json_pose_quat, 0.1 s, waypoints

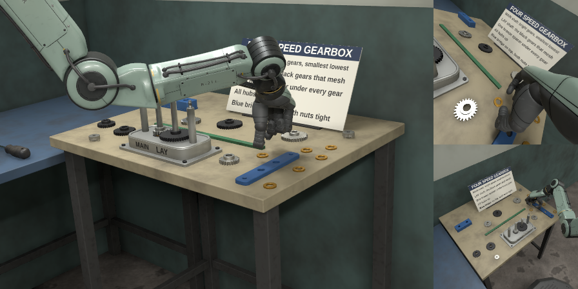R 608 -235 34, -5 12 -99, 93 36 0, 21, tips 23 28 129, 22 84 131, 8 52 89, -13 48 79. Base. Camera -426 -1104 494, 67 67 -32, 69 -72 -6
{"arm": {"position": [0.608, -0.235, 0.034], "rotation": [0.053, -0.564, -0.823, -0.036], "gripper": 0.021, "thumb": [0.023, 0.028, 0.129], "index": [0.022, 0.084, 0.131], "middle": [0.008, 0.052, 0.089], "ring": [-0.013, 0.048, 0.079]}, "base": [0.000, 0.000, 0.000]}

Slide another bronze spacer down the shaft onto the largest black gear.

{"arm": {"position": [0.610, -0.225, 0.021], "rotation": [0.049, -0.559, -0.827, -0.034], "gripper": 0.016, "thumb": [0.023, 0.032, 0.128], "index": [0.023, 0.080, 0.130], "middle": [0.008, 0.052, 0.088], "ring": [-0.013, 0.049, 0.079]}}
